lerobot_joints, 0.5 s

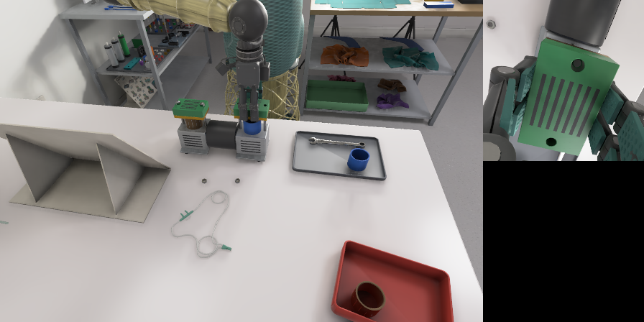R joints 114 23 75 92 112 84 -21, 758 33 161, 1 0 -100, -100 7 -1, 58. Torso joints 434. Base. Camera 1402 114 603, -69 -13 -71, -13 99 -5
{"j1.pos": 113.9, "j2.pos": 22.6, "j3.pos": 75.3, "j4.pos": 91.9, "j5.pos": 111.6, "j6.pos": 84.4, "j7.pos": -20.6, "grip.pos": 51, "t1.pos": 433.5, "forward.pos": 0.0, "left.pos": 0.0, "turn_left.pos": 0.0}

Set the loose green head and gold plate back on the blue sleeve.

{"j1.pos": 113.2, "j2.pos": 22.7, "j3.pos": 74.7, "j4.pos": 92.3, "j5.pos": 110.8, "j6.pos": 83.4, "j7.pos": -20.4, "grip.pos": 43, "t1.pos": 433.6, "forward.pos": -0.2, "left.pos": 0.0, "turn_left.pos": 0.0}
